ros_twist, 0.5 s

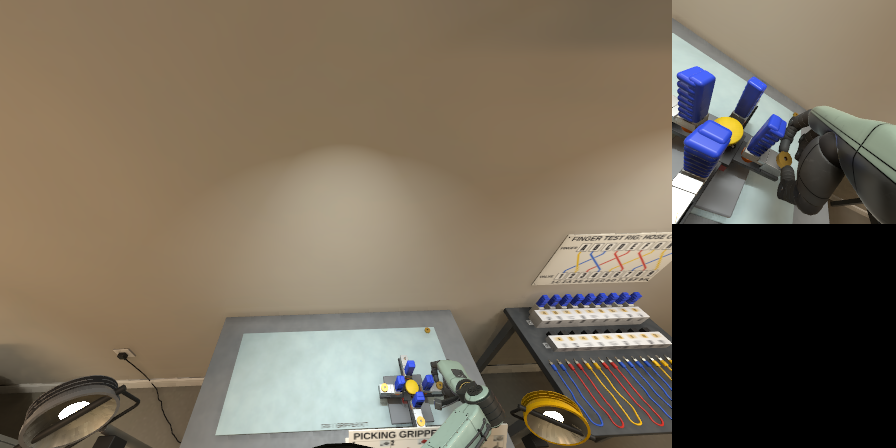R 482 -335 111, 0 0 -100, 100 -2 0, 5, tips 14 38 129, 31 72 131, 8 54 89, -13 48 80. Base. Camera 117 5 1071, 80 5 -60, 7 -100 0

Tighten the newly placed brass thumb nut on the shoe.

twist: {linear: {x: 0.000, y: 0.000, z: 0.000}, angular: {x: 0.00, y: 0.00, z: 0.00}}
gripper: {position: 0.010}
thumb: {thumb_x: 0.008, thumb_y: -0.012, thumb_z: 0.003}
index: {index_x: -0.011, index_y: 0.013, index_z: 0.003}
middle: {middle_x: 0.000, middle_y: 0.000, middle_z: 0.000}
ring: {ring_x: 0.000, ring_y: 0.000, ring_z: 0.000}
cmd_vel: {linear: {x: 0.000, y: 0.000}, angular: {z: 0.000}}
